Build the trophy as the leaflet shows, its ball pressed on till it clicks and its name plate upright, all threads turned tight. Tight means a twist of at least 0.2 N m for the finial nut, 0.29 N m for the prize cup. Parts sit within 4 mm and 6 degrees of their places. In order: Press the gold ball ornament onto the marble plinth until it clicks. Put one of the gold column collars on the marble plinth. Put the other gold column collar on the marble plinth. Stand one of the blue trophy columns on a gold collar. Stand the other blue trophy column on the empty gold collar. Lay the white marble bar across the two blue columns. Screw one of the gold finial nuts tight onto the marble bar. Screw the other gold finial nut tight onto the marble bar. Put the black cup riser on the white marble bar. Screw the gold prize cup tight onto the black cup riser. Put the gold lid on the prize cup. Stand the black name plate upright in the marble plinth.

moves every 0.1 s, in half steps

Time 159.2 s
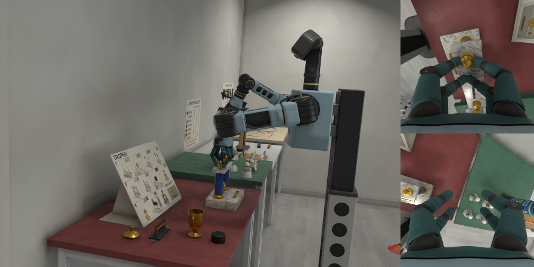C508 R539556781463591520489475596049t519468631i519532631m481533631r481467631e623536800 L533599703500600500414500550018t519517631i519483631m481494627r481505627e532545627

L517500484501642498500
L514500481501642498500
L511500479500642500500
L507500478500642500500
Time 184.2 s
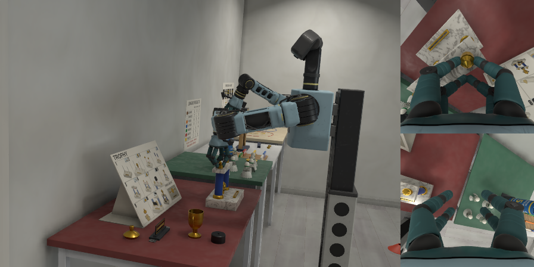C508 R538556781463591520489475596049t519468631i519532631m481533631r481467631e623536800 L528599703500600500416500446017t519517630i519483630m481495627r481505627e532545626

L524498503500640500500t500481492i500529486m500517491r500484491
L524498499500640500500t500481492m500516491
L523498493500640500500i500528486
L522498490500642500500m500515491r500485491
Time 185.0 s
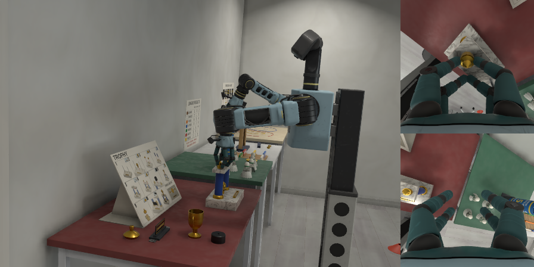C508 R539556781463591520489475596049t519468631i519532631m481533631r481467631e623536800 L535600701500600500457500590018t519517630i519483631m481495627r481505627e531541625

L504498474500642500500t500483493m500514492r500486492
L499498476500640500500i500526488m500513493r500487493
L493498477500640500500t500484493i500525488
L489498479500640500500m500512493
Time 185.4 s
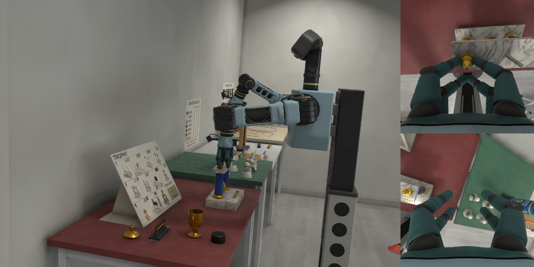C508 R539556781463591520489475596049t519468631i519532631m481533631r481467631e623536800 L535600697500600500539500592018t519517630i519483631m481495627r481506627e530538621

L486498482500642500500t500484494r500488494
L483498485500642500500
L480498490500642500500
L478498493500640500500
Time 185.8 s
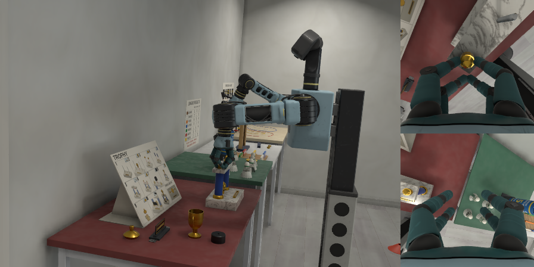C508 R538556781463591520489475596049t519468631i519532631m481533631r481467631e623536800 L532600695500600500595500532018t519517631i519483631m481495627r481506627e530536619

L478498498500640500500
L479498503500640500500
L480498509500642500500t500485494i500524489m500511494
L483498513500642500500
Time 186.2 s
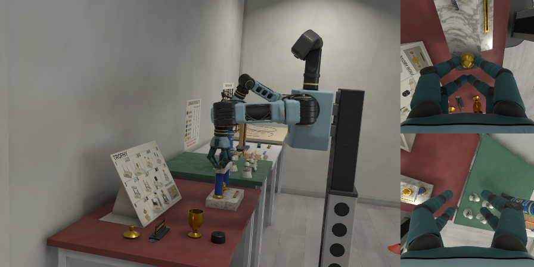C508 R538556781463591520489475596049t519468631i519532631m481533631r481467631e623536800 L528600695500600499587500450018t519517631i519483631m481495627r481506627e530535619

L488498511502616501500
L493498507502570501500r500489494
hold
L500498500500508500500
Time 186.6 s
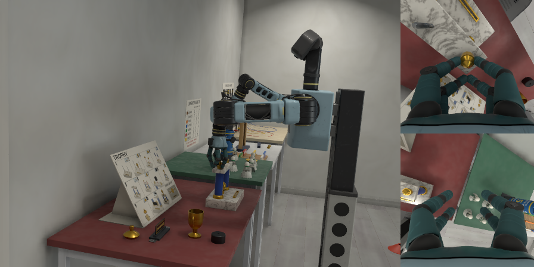C508 R539556781463591520489475596049t519468631i519532631m481533631r481467631e623536800 L526600697500600500551500414018t519517631i519483631m481495627r481506627e530534621

L501498498r500488494
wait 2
Lt500492497i500512495m500506497r500494497
Lt501500500i500500501m500501500r500500499
Lt500502500i500498500m500498500r500502500
Lt500504500i500496500m500496500r500504500
Lt499507500i500493500m500488502r500511502
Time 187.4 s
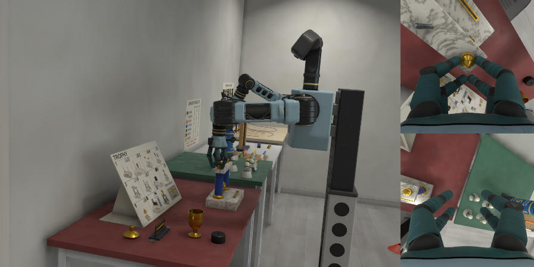C508 R538556781463591520489475596049t519468631i519532631m481533631r481467631e623536800 L526599697500600500550500413023t519520631i519481631m481493627r481508628e530534621

Lt499507500i500493500m500486503r500513503
Lt499503500i500496500m500487503r500512503
Li500499500m500491502r500509502
L506498494500474500500
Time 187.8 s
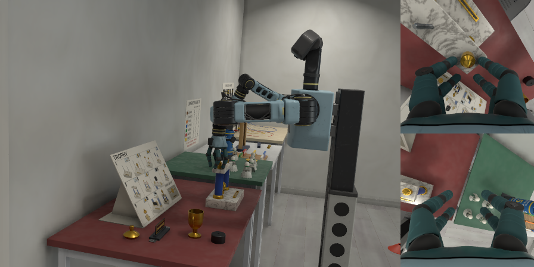C508 R539556781463591520489475596049t519468631i519532631m481533631r481467631e623536800 L526599697500600500550500414034t518526631i519475631m481479630r481521631e530534621

L509496489500430500500t500499500m500497501
L514494485500390500500r500502500
L518496486500368500500
L522498488500360500500m500499500
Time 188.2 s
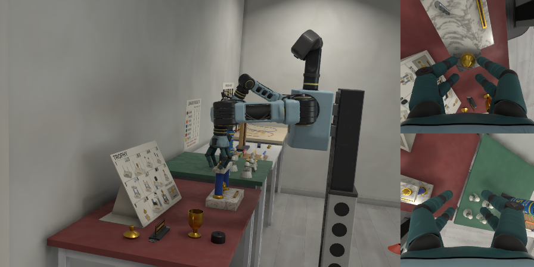C508 R539556781463591520489475596049t519468631i519532631m481533631r481467631e623536800 L528599695500600500587500451033t518525631i519475631m481476631r481524631e530534619

L524500491500358500500
L523498498502358501500
L524498503502358501500
L522498507500360500500
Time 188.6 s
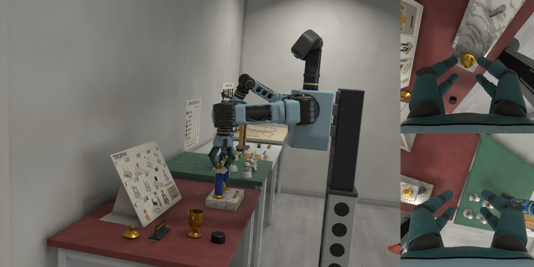C508 R539556781463591520489475596049t519468631i519532631m481533631r481467631e623536800 L532599695500600500594500534033t518525631i519476631m481476631r481524631e530536619

L521500511500360500500
L517500515500360500500
L513500517500358500500
L507498519500358500500
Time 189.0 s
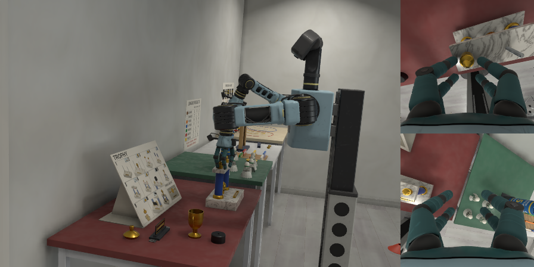C508 R539556781463591520489475596049t519468631i519532631m481533631r481467631e623536800 L535599698500600500538500593033t518525631i519476631m481476631r481524631e530538621

L505498519502358501500
L498498518502358501500
L496500518502360501500
L489500517500360500500
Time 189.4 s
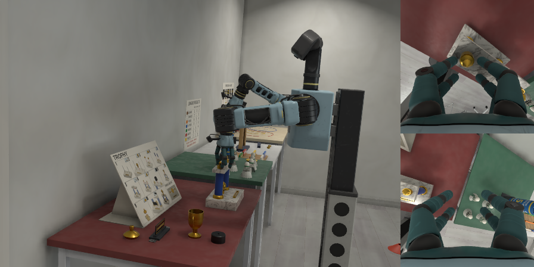C508 R539556781463591520489475596049t519468631i519532631m481533631r481467631e623536800 L534599701500600500455500589033t518525631i519476631m481476631r481524631e531541625

L486500515500360500500
L482498510500358500500
L481500505500358500500
L481500500500358500500
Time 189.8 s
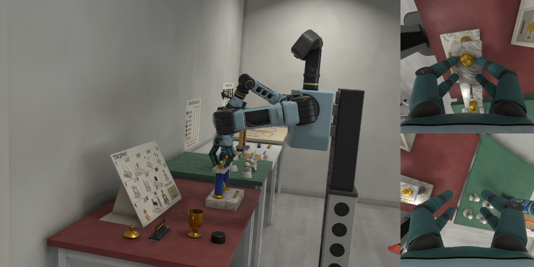C508 R539556781463591520489475596049t519468631i519532631m481533631r481467631e623536800 L531599704500600500403500525033t518525631i519476631m481476631r481524631e532543627

L480498497502360501500
L481500493502360501500
L481502488500360500500
L484502483500358500500
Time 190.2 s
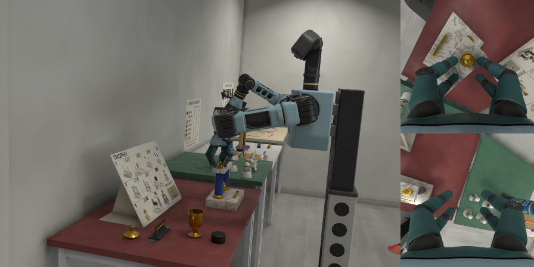C508 R539556781463591520489475596049t519468631i519532631m481533631r481467631e623536800 L528599703500600500417500445033t518525631i519476631m481476631r481524631e532545626

L487502480500358500500
L492502483500384500500
L496500488500430500500
L500500493500470500500
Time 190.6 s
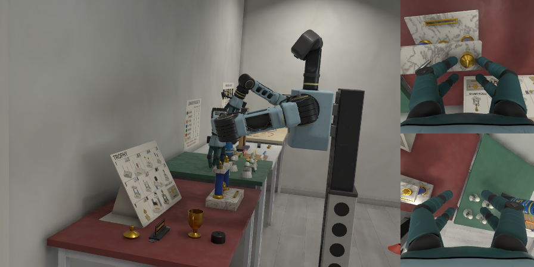C508 R538556781463591520489475596049t519468631i519532631m481533631r481467631e623536800 L526599700500600500472500404033t518525631i519476631m481476631r481524631e533548624

hold
hold
hold
L501498498t500495500i500505500m500505500r500496500
hold
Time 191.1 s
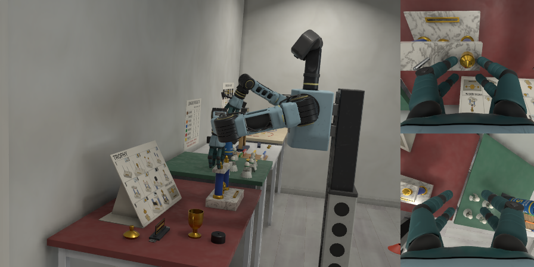C508 R539556781463591520489475596049t519468631i519532631m481533631r481467631e623536800 L526599700500600500476500403031t518524631i519476631m481476631r481524631e533548624

Lt500495500i500505500m500505500r500496500
Lt500495500i500505500m500505500r500496500
Lt500495500i500505500m500505500r500496500
Lt500501500i500505500m500505500r500496500
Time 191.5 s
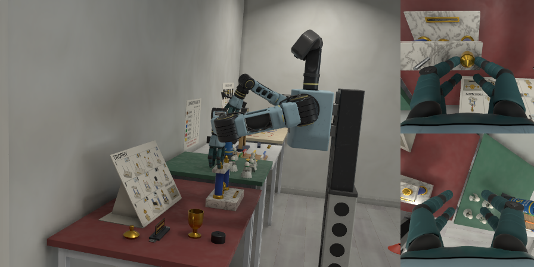C508 R538556781463591520489475596049t519468631i519532631m481533631r481467631e623536800 L526599700500600500476500403021t518519631i519481631m481482631r481519631e533548624

Lt500501500i500500499m500505500r500496500
Lm500505500r500496501
Lm500505500r500496501
Lm500505500r500495500
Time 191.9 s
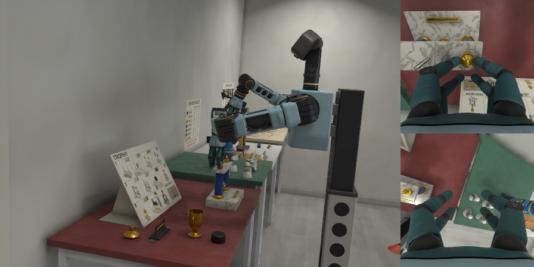C508 R539556781463591520489475596049t519468631i519532631m481533631r481467631e623536800 L526599700500600500476500403023t518520631i519481631m481488631r481515631e533548624

Lm500505500r500494500
Li500499501m500505500r500494500
Lm500505500r500494500
Lm500504500r500494500
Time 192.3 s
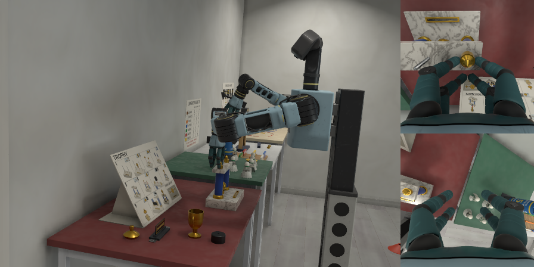C508 R539556781463591520489475596049t519468631i519532631m481533631r481467631e623536800 L526599700500600500476500403024t518520631i519480631m481493631r481509632e533548624

Lt500489496i500516494m500514492r500485492
Lt500478490i500531484m500528481r500472481
Lt500471485i500540475m500537470r500463470
hold
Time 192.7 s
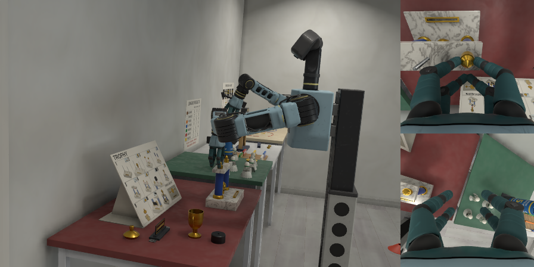C508 R538556781463591520489475596049t519468631i519532631m481533631r481467631e623536800 L526600700500600500476500403017t518517630i519483630m481496630r481505630e533548624

L503498502500526500500r500465472
L506498509500570500500
L512498515500610500500t500474487
L517498515500632500500
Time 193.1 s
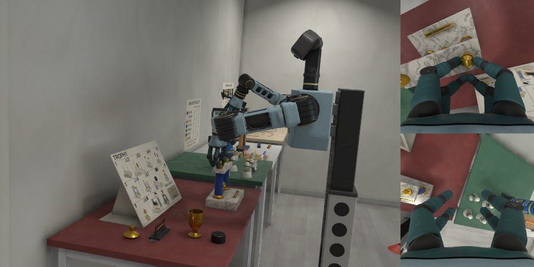C508 R538556781463591520489475596049t519468631i519532631m481533631r481467631e623536800 L527600702500600500437500422017t518517630i519483630m481496630r481505630e532547625

L519498512500640500500
L524498508500642500500
L524498503500642500500
L524498499500640500500
